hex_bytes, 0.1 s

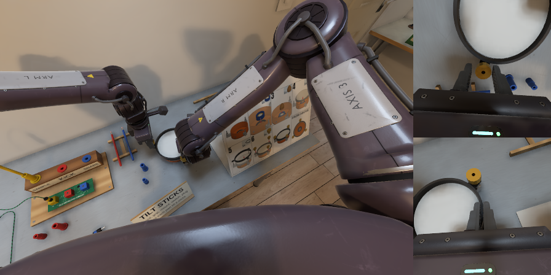R -66 559 351, -18 73 66, 96 0 26, 4. L -222 553 331, 0 100 1, 32 0 -95, 36. Base. Camera 1425, 0 85 53, 100 0 0

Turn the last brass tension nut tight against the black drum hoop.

800800800800800800FF88008008008087FF57EAB5800800800
